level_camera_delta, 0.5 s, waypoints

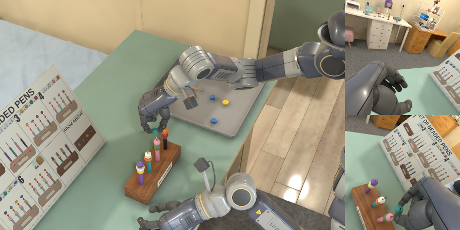R -51 924 891, 1 100 1, -99 1 -11, 5, tips 15 31 125, 16 60 126, 7 44 67, -10 41 60, -22 41 55. L -59 952 628, -68 57 46, 56 0 83, 25, tips 15 -27 124, 21 -66 125, 4 -67 125, -12 -67 122, -27 -69 109. Base. Camera 1111, 0 70 72, 100 0 0

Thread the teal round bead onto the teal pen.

R481501468499499501495t501506498i501495498m500500500r500500500l501499501 L500500500500500500501t500500500i500499500m500500500r500500500l500500500 B500500500
